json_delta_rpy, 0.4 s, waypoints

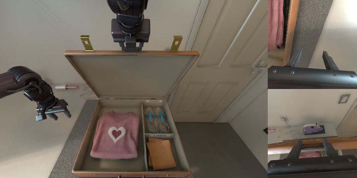R 557 14 572, 71 0 -70, 0 -100 0, 59. L 469 405 217, 9 1 -100, -21 98 -1, 60. Base. Head 0 40. Camera 139 5 705, 76 0 -65, 0 -100 0

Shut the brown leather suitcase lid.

{"right": {"position": {"x": -45.7, "y": -1.4, "z": -18.3}, "rotation": {"roll": -0.1, "pitch": -0.4, "yaw": 0.1}, "grip": 0.45}, "left": {"position": {"x": 0.3, "y": -1.4, "z": -0.3}, "rotation": {"roll": -0.1, "pitch": -0.1, "yaw": -0.5}}, "base": {"forward": 0.0, "left": -0.7, "turn_left": 0.0}}
